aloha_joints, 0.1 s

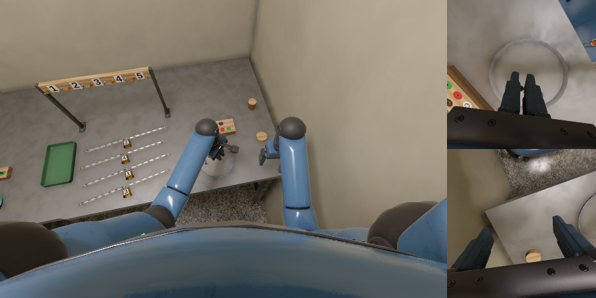R joints -1 -3 115 0 -112 0, 408 -213 139, 0 0 -100, 0 100 0, 94. L joints -25 11 86 8 -90 78, 472 -4 72, 4 -17 -99, -78 61 -13, 11. Torso joints 778. Camera 93 -3 884, 45 -2 -89, -5 -100 0
[-0.444, 0.189, 1.495, 0.135, -1.576, 1.355, 0.12, -0.010, -0.049, 2.002, -0.001, -1.952, 0.008, 1.00, 0.778]

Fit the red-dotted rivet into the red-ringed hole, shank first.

[-0.405, 0.186, 1.532, 0.227, -1.543, 1.438, 0.09, -0.010, -0.049, 2.003, -0.001, -1.952, 0.008, 1.00, 0.778]
